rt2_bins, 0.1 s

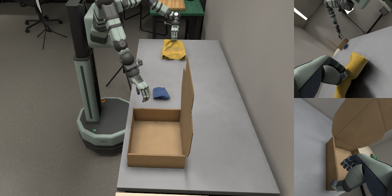R 336 -582 921, 0 1 -100, 69 -72 0, 50, tips 13 8 104, 17 70 105, 3 71 105, -11 71 102. L 532 202 853, -5 -40 -91, 8 91 -41, 0, tips 14 -40 101, 14 -51 106, 3 -47 105, -11 -42 102. Base. Camera 388 -1573 1702, -2 78 -63, 100 3 0

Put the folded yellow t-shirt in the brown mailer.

0 128 128 128 128 128 128 98 128 128 128 128 128 128 128 128 128 128 128 128 128 127 130 129 128 128 255 128 128 128 128 128 128 128 128 128 128 128 128 128 128 128
